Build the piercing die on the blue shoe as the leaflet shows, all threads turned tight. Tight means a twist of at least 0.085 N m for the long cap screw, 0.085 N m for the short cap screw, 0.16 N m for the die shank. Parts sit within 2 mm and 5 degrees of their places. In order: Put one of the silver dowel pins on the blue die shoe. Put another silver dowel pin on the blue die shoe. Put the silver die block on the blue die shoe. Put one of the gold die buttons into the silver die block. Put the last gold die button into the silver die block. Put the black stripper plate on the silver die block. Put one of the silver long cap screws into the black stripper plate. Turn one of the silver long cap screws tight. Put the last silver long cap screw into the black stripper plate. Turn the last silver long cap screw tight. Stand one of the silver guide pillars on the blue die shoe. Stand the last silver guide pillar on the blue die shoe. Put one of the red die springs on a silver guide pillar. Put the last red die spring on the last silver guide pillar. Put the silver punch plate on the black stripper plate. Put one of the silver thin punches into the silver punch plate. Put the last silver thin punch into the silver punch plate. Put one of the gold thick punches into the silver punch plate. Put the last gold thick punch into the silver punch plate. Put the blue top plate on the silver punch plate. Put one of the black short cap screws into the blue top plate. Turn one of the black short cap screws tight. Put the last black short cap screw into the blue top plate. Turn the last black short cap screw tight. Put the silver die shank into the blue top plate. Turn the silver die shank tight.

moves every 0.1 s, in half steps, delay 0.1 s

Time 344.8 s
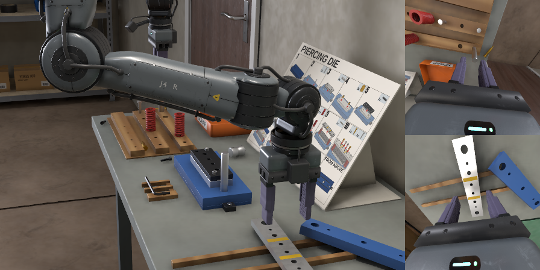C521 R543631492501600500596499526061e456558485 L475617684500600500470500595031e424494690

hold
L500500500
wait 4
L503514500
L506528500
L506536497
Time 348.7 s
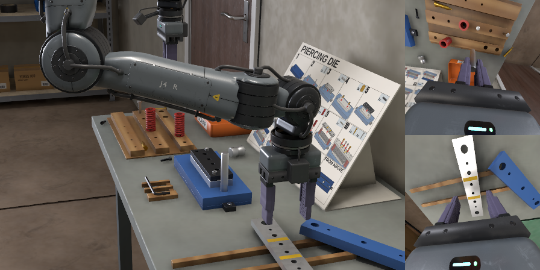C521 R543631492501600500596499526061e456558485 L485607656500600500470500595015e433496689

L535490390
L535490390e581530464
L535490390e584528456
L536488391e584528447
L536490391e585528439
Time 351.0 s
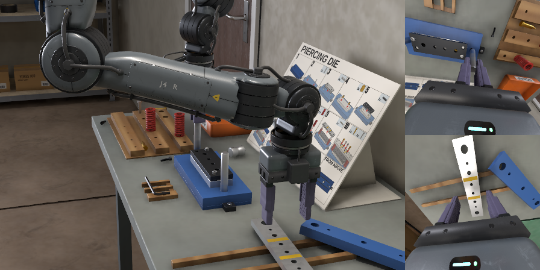C521 R543631492501600500596499526061e456558485 L504622594500600500470500595015e473521654

L504512496
L501508499
L500506500
L500504500
L500502500
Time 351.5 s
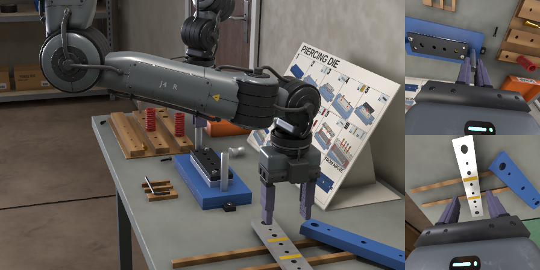C521 R543631492501600500596499526061e456558485 L504624593500600500470500595015e473522652

hold
hold
L501512499
L501524499
L500520497e502504493
L500510500e503500497
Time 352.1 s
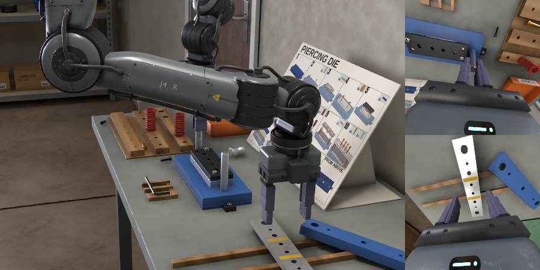C521 R543631492501600500596499526061e456558485 L504627593500600500470500595015e473523651

L501504499e501500499
hold
hold
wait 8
L500500500500500500510
L500500500500500500509
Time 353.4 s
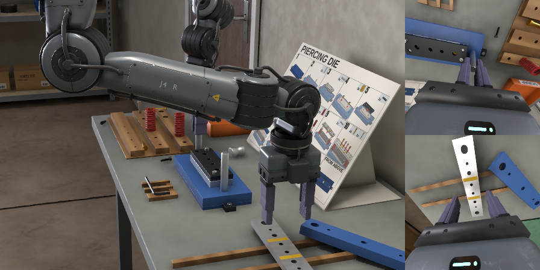C521 R543631492501600500596499526061e456558485 L504629593500600500470500595015e474523650

hold
hold
L500500500
hold
L500496500
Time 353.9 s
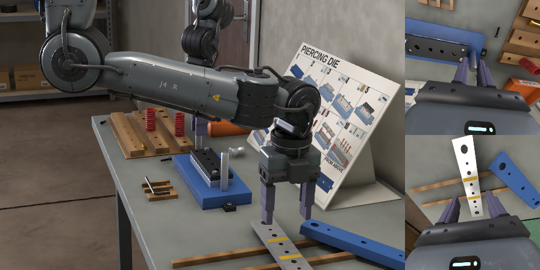C521 R543631492501600500596499526061e456558485 L505629593500600500470500595024e474523650

L500480500
L500462503499500499507
L498450510
L490450525500500500517
L481472553
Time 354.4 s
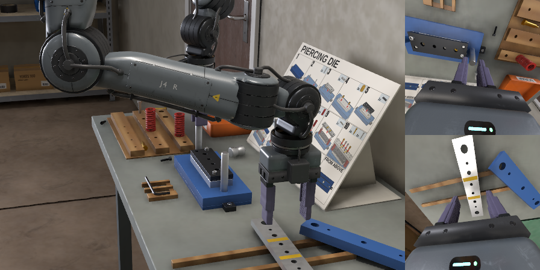C521 R544631492501600500596499526061e456558485 L504622594501600500470501595024e473520654

L472498582501500501517e458476560
L463516599e445476564
L466522602e438478562
L466524596499500501500e438480554
L471520586e444482543
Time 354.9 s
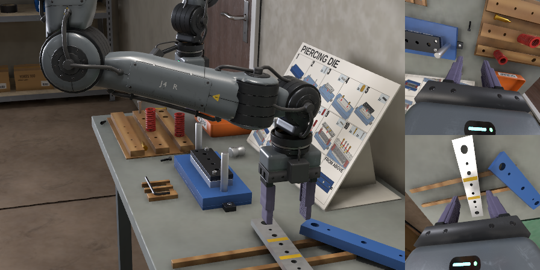C521 R544631492501600501596499526061e456558485 L497621616500600501470500595044e461514669

L476516571e455482533
L481514556
L487510539
L492506524
L497502511
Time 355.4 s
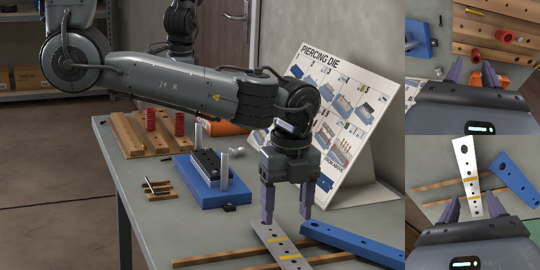C521 R543631492501600500596499526061e456558485 L491625634500600500470500595044e450510678

hold
hold
hold
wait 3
L503518500
L506536500
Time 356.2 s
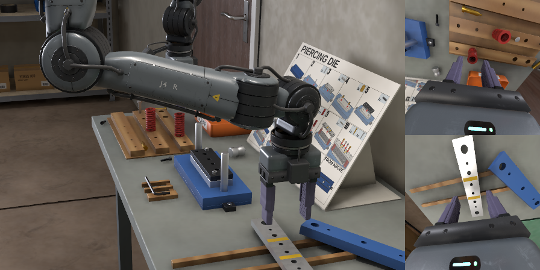C521 R543631492501600500596499526061e456558485 L491625635500600500470500595044e450510678

L503544500
L500542500
L499532501
L500520500
L501510501
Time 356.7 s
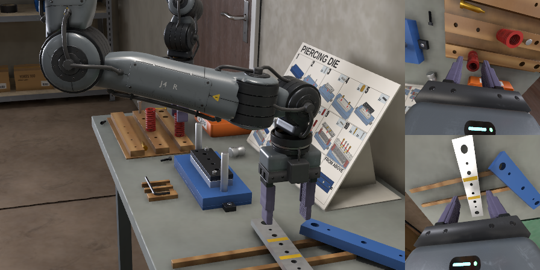C521 R543631492501600500596499526061e456558485 L491635635499600500470500595044e451516674

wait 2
L500500500500500500460
L500500500500500500460
L500500500500500500460
hold
L500500500500500500460
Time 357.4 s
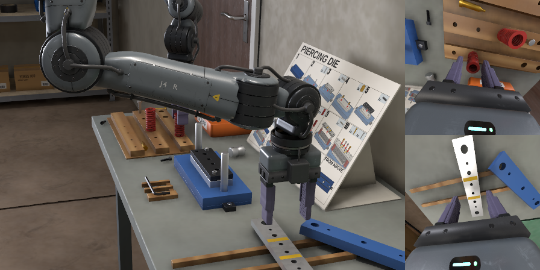C521 R543631492501600500596499526061e456558485 L491637635500600500470500595035e451516674

L499500499500500500472
hold
L500500500
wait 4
L500482500e502486509
L500460500
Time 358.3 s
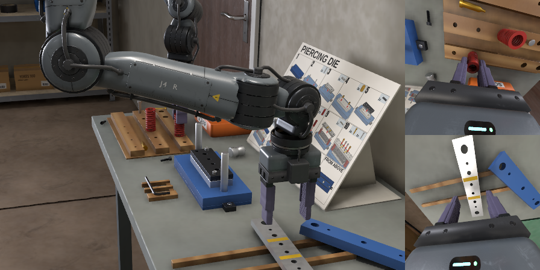C521 R543631492501600500596499526061e456559485 L491636635500600500470500595027e452515674

L501438501
L501424499
L505420487500500500500
L510422472e511470509
L513438452e530482494
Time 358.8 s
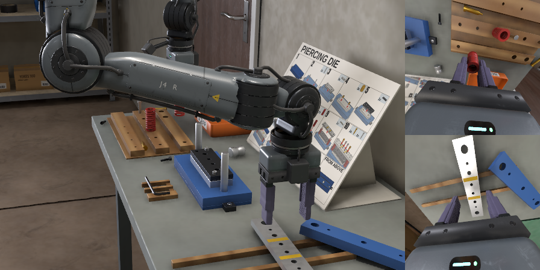C521 R543631492500600501596499526061e456559485 L492620634500600500470500595027e449508679

L521458434e546500479
L528478415e561518460
L533492402e572526445
L534498395e575528434
L533500394e573530425
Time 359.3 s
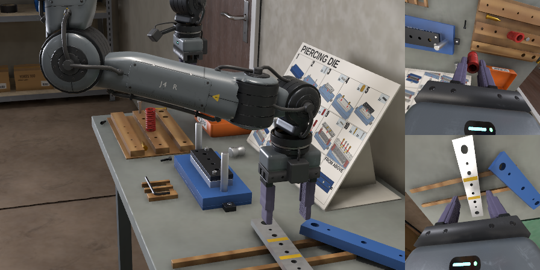C521 R543631492501600500596499526061e456558485 L498610615500600500470500595027e463509672

L534502393e569528418
L534502393e563524412
L534500393e559520408
L534502393e554516405
L533502394
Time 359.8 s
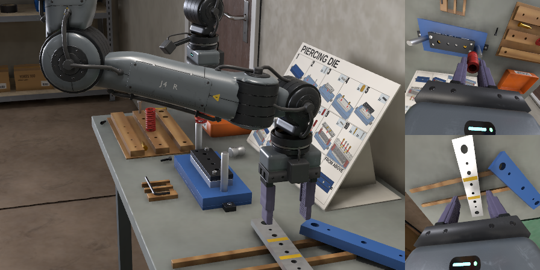C521 R544631492501600500596499526061e456558485 L507610585500600500470500595027e481516649

L533500394
L530500402
L526500413500500500500
L523500430
L519500444
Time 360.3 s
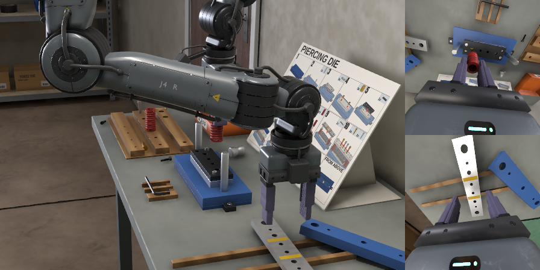C521 R544631492501600500596499526061e456559485 L515611558499600500470500595027e490519622

L513500461
L508500473e507492472
hold
L503498497
hold
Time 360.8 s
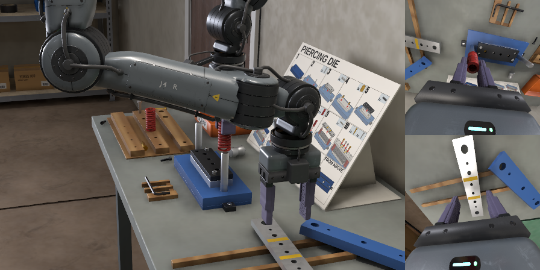C521 R543631492501600500596499526061e456558485 L518611548500600500470500595027e492518612

hold
hold
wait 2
L501506499
L503512497
L503512497
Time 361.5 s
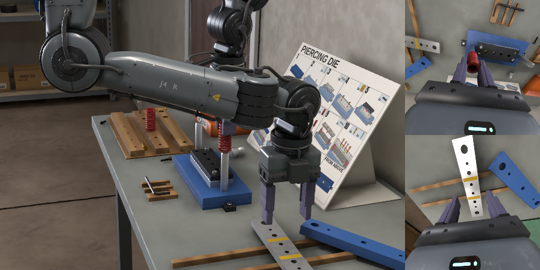C521 R544631492501600500596499526061e456558485 L518612547500600500470500595027e492518611

L501508499499500501500
L500506500
L500504500
L500502500
hold
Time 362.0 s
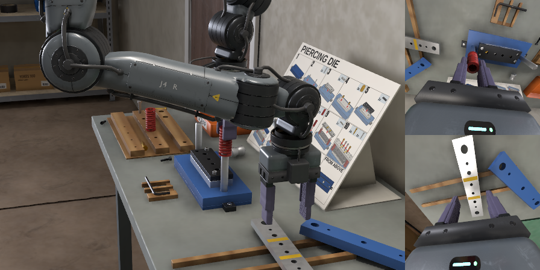C521 R543631492501600500596499526061e456558485 L519614547499600499470500595027e491519610

hold
L500514500
L500530500
L500538500
L500540500
L501542499
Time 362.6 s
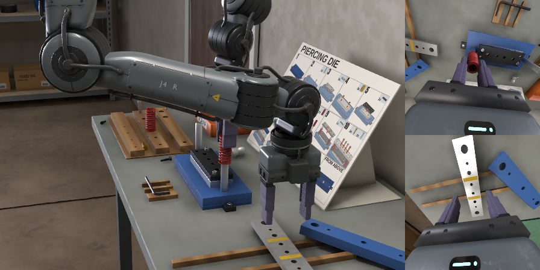C521 R543631492501600500596499526061e456558485 L519619547499600499470500595027e490521609

L501540499e482524484
L500540500e481526485
L499540501e487518482
L500534500
L501526499
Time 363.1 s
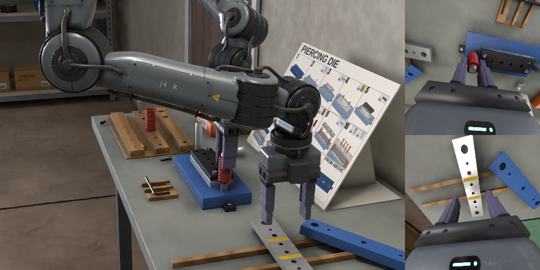C521 R543631492500600500596499526061e456558485 L519631547499600499470500595027e486527604

L501516499
L500508500
hold
L500502500
hold
hold
L500500500
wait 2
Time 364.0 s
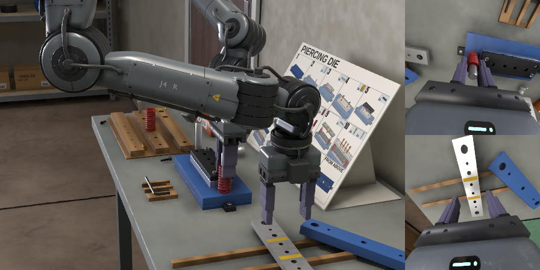C521 R543631492501600500596499526061e456558485 L519635547499600499470500595027e485528602

hold
L500500500500500500510
L500500500500500500508
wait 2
L500494500
L500476500
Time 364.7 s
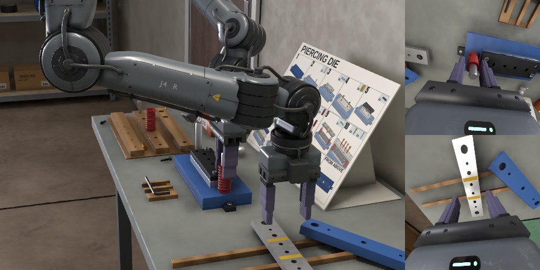C521 R543631492501600500596499526061e456558485 L519635547499600499470500595035e485528602

L501454501
L498434507
L492430518500500500504
L480442540
L466462564501500501506e496490582
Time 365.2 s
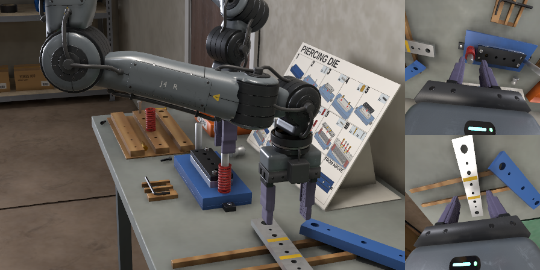C521 R544631492501600500596499526061e456558485 L518620550500600499470501595035e487525611

L454488589e483496597
L447504602
L443512609
L444514608
L446514607500500500500e443490601
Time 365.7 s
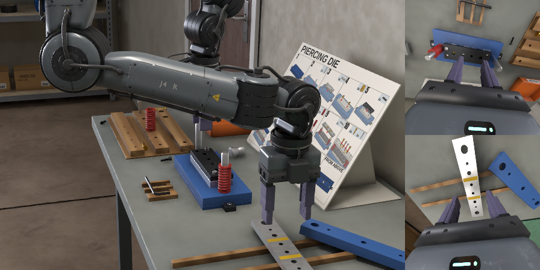C521 R543631492501600501596499526061e456558485 L505618576499600500470500595041e481524637

L446512607500500500503e441482598
L446510607e434478593
L446512607e427476586
L446512607e423472582
L444512608e419468574
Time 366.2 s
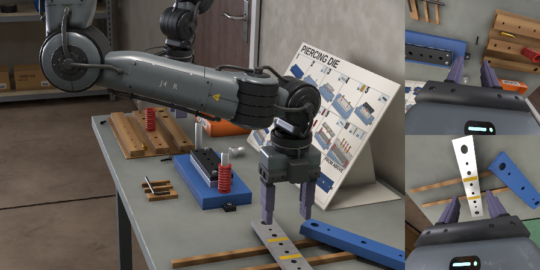C521 R544631492501600501596499526061e456558485 L489621608499600500470500595044e459518668

L446512607e418464567
L447512602e420462557
L450510597e424462548
L455508587e433466537
L464508571e446470527
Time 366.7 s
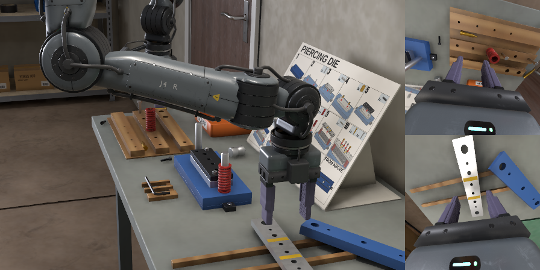C521 R543631492501600501596499526061e456558485 L476624634499600500470500595044e442510681

L474506554e460478518
L483504537e473486512
L489502524501500499500e484492506
Le493494504
hold
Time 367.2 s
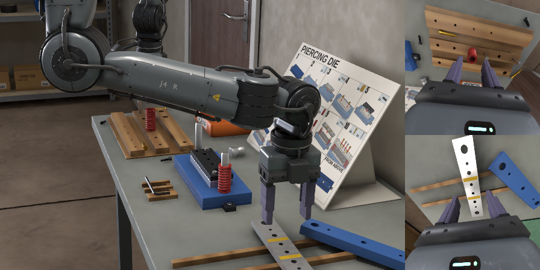C521 R543631492501600500596499526061e456558485 L470625645500600500470500595044e432505686

hold
hold
hold
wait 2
L503518500
L506536500
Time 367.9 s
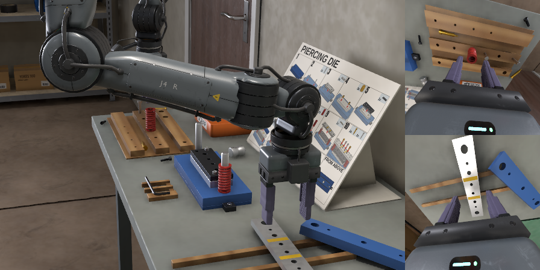C521 R543631492501600500596499526061e456558485 L471627645500600500470500595044e433506685

L504544499
L501542499
L500534500
L500522500499500499500
hold
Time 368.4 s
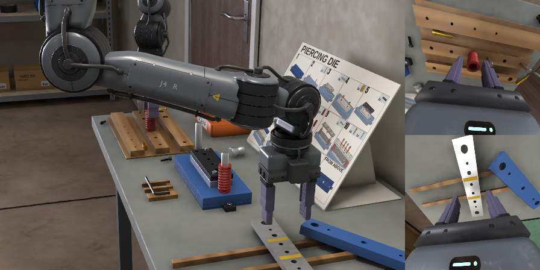C521 R543631492501600500596499526061e456558485 L472636645500600500470500595044e435511682

L499502501
hold
L500500500500500500460
L500500500500500500460
L500500500500500500460
hold
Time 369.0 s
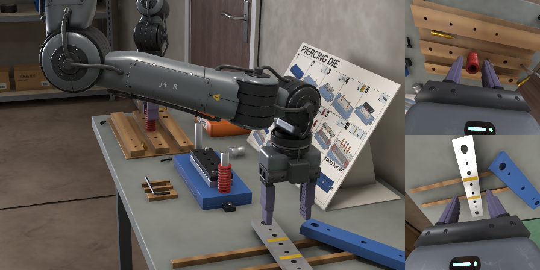C521 R543631492501600500596499526061e456558485 L471637645500600500470500595041e435511682

L500500500500500500466
hold
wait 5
L502484496
L508466488
L523458468e520490501
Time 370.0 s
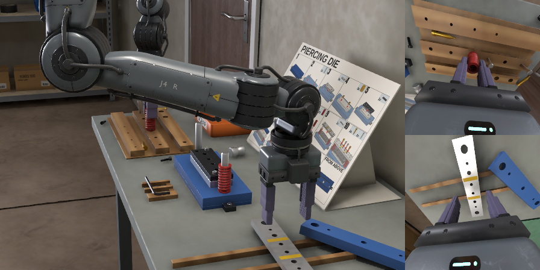C521 R543631492501600500596499526061e456558485 L471636644500600500470500595027e435511682

L538458444e541498492
L553456422
L558456412
L559454408
L561452406
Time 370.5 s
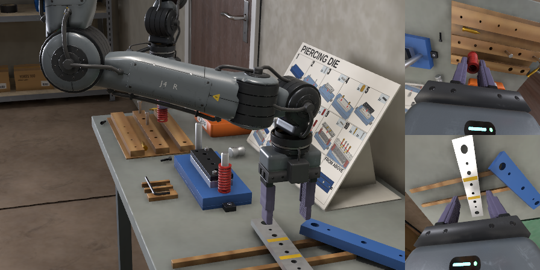C521 R543631492501600500596499526061e456558485 L483623626500600500470500595027e449513677

L559452408500500503500e587512447
L559454411e589506443
L556456416e579504441
L549462423
L538478441
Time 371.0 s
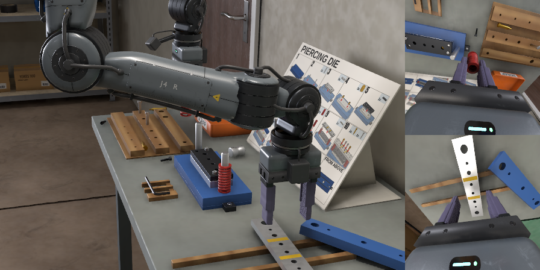C521 R544631492501600500596499526061e456558485 L499610601499600499470500595027e471515662

L526496460
L512510481
L505516493
L500512500
hold
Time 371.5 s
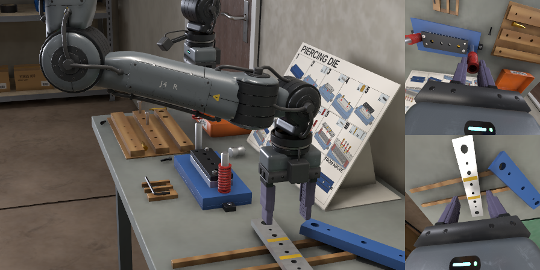C521 R543631492501600500596499526061e456558485 L504610593499600499470500595027e475517656

hold
hold
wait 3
L503506500
L506512497
L504510496
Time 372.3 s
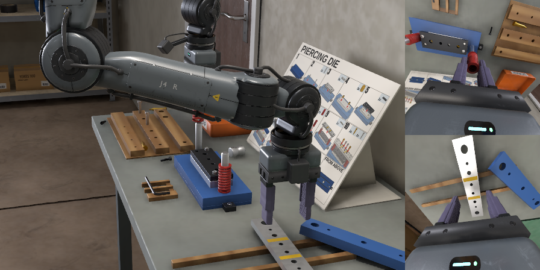C521 R543631492501600500596499526061e456558485 L504612593499600499470500595027e474517656

L503506497
L500506500
L500506500
hold
hold
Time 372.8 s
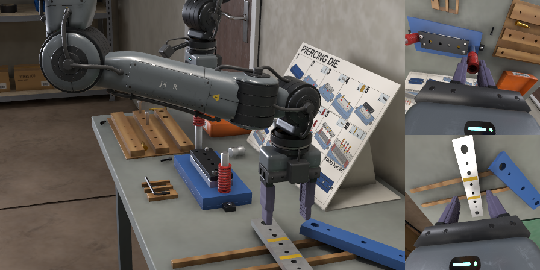C521 R543631492501600500596499526061e456558485 L505614593499600499470500595027e474518655

hold
L500514500
L500530500
L499538499
L500540500
L501540501e498512489
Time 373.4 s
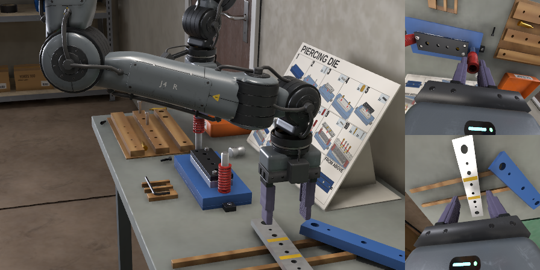C521 R543631492501600500596499526061e456558485 L504619593499600499470500595027e474521653

L500542500e499512487
L500542500e499514487
L500540500
L500532500
L500524500
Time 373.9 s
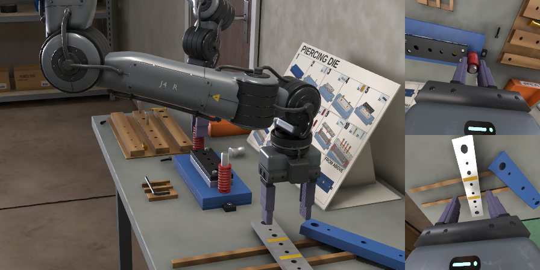C521 R543631492501600500596499526061e456558485 L505631593499600500470500595027e473525650

L500516500
L500510500
hold
hold
L500502500501500499510
